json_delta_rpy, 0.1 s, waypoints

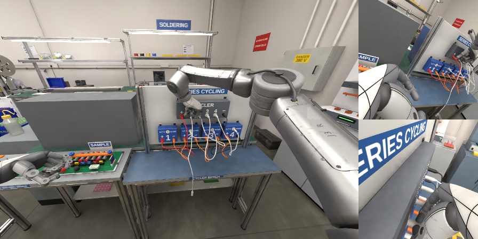R 753 -120 1055, 34 14 -93, -2 -99 -15, 0, tips 18 41 122, 19 61 123, 7 49 67, -11 47 61. L 440 339 1023, -11 -88 -47, -99 8 8, 11, tips 17 -31 122, 18 -70 123, 7 -47 80, -11 -43 71. Base. Camera 143 -5 1340, 90 -7 -44, -8 -100 0

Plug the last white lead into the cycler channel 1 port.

{"right": {"position": {"x": -0.6, "y": 0.8, "z": -0.4}, "thumb": {"thumb_x": 0.0, "thumb_y": -0.8, "thumb_z": -0.1}, "index": {"index_x": 0.0, "index_y": 0.6, "index_z": 0.5}, "middle": {"middle_x": 0.0, "middle_y": 0.6, "middle_z": -0.4}, "ring": {"ring_x": 0.0, "ring_y": 0.0, "ring_z": 0.1}}, "left": {"position": {"x": 1.3, "y": 0.1, "z": -0.6}, "rotation": {"roll": 0.9, "pitch": 0.0, "yaw": 0.1}, "grip": 0.09, "thumb": {"thumb_x": -0.2, "thumb_y": -0.2, "thumb_z": -0.2}, "index": {"index_x": -0.3, "index_y": 0.2, "index_z": -0.1}, "middle": {"middle_x": 0.0, "middle_y": -0.1, "middle_z": 0.2}, "ring": {"ring_x": 0.0, "ring_y": -0.1, "ring_z": -0.9}}, "base": {"forward": 0.1, "left": 0.4, "turn_left": 0.0}}
